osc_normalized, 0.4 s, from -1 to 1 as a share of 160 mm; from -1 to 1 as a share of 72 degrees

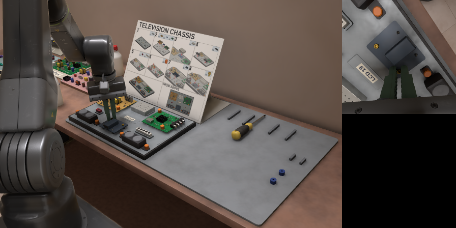R 450 260 749, 0 0 -100, -83 56 0, 6. Base. Camera -167 -620 1355, 61 61 -50, 68 -73 -7

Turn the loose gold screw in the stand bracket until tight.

[0.004, 0.001, 0.031, -0.001, 0.001, 0.076, 0.62, 0.000, 0.000, 0.000]
